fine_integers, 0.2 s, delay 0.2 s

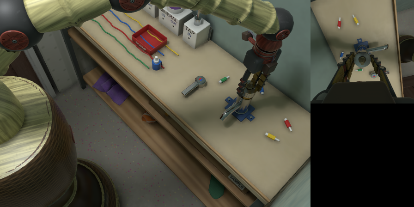R 800 -90 139, 0 0 -100, -99 -15 0, 53. Camera 310 -536 973, 18 50 -85, 94 -35 0
79955,-9042,13865,-23772,20519,-62,5330

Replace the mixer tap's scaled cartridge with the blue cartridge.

79967,-9004,13875,-30213,8516,-33,4416
